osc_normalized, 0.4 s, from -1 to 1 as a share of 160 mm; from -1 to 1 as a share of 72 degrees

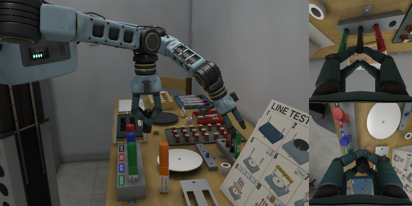R 481 13 214, 0 0 -100, 84 54 0, 0, tips 19 0 127, 19 6 132, -19 5 132, -19 -1 127. L 682 288 121, 46 21 -86, -43 90 0, 10, tips 19 12 130, 19 -15 130, -19 -6 128, -19 6 128. Base. Camera 865 -627 487, -47 84 -29, 88 48 -2

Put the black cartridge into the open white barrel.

[0.000, 0.000, 0.000, 0.000, 0.000, 0.000, 1.00, 0.000, 0.000, 0.000, 0.000, 0.000, 0.000, 0.000, 0.000, 0.000, 0.000, 0.000, 0.000, 0.000, -0.004, 0.043, 0.000, 0.000, 0.000, 1.00, 0.000, -0.009, -0.005, 0.000, 0.024, -0.011, 0.000, 0.014, -0.008, 0.000, -0.014, -0.008, 0.000, 0.000, 0.000]
